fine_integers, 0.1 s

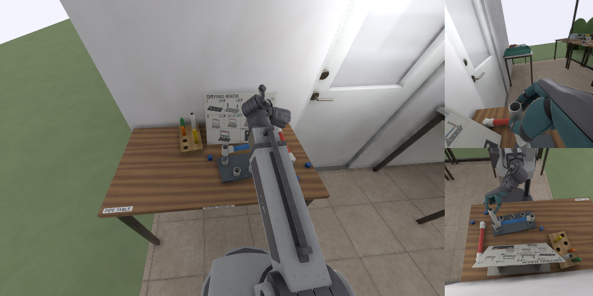R 668 1 291, 70 -8 -71, -13 -99 -1, 21, tips 15 30 122, 24 65 123, 6 66 123, -8 28 65, -17 31 57. Base. Camera 37 181 747, 67 8 -74, 12 -99 0
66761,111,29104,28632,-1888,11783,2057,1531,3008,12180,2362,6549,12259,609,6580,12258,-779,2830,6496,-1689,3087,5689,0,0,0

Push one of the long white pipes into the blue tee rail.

66793,-1362,29004,28553,-1996,11755,558,1710,4554,11650,2266,5817,12100,585,5785,11981,-793,2830,6372,-1635,3105,5759,-5,14,-1
